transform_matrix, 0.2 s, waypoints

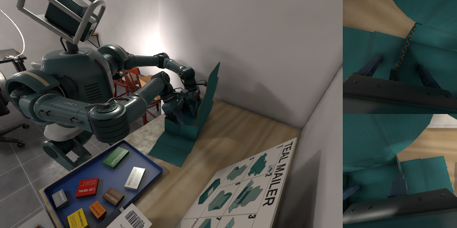R 487 22 81, 51 -5 -86, -10 -99 0, 0. L 516 252 18, 34 -5 -94, -15 -99 0, 97. Base. Camera 592 -534 512, -23 79 -56, 96 29 1
right matrix: 0.855 -0.101 0.509 0.487 -0.087 -0.995 -0.050 0.022 0.511 -0.002 -0.859 0.081; gripper: 0.000
left matrix: 0.928 -0.146 0.343 0.516 -0.135 -0.989 -0.054 0.252 0.347 0.004 -0.938 0.018; gripper: 0.097
base: 0.000 0.000 0.000

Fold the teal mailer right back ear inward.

right matrix: 0.857 -0.101 0.505 0.488 -0.087 -0.995 -0.051 0.022 0.508 -0.001 -0.862 0.079
left matrix: 0.920 -0.154 0.359 0.515 -0.140 -0.988 -0.064 0.251 0.365 0.009 -0.931 0.009; gripper: 0.057
